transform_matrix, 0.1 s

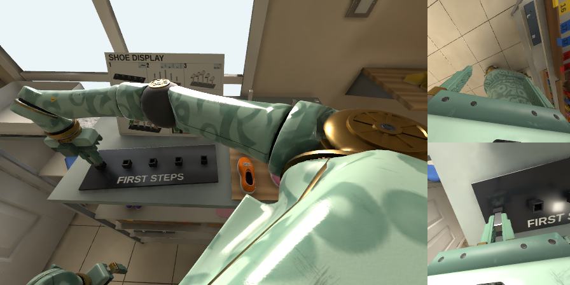R 630 -34 874, 0 -1 -100, -72 -69 0, 13. L 377 167 660, 0 0 -100, 0 -100 0, 110. Base. Head -50 49. Camera 146 -59 1299, 42 -50 -76, -76 -65 0
right matrix: 0.692 -0.722 0.004 0.630 -0.722 -0.692 -0.006 -0.034 0.007 0.001 -1.000 0.874; gripper: 0.013
left matrix: 1.000 0.000 -0.001 0.377 0.000 -1.000 0.000 0.167 -0.001 0.000 -1.000 0.660; gripper: 0.110
base: 0.000 0.000 0.000
head: -0.866 0.857

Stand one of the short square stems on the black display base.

right matrix: 0.691 -0.723 0.006 0.630 -0.723 -0.691 -0.008 -0.034 0.010 0.001 -1.000 0.866; gripper: 0.000
left matrix: 1.000 0.000 0.000 0.377 0.000 -1.000 0.000 0.166 0.000 0.000 -1.000 0.660
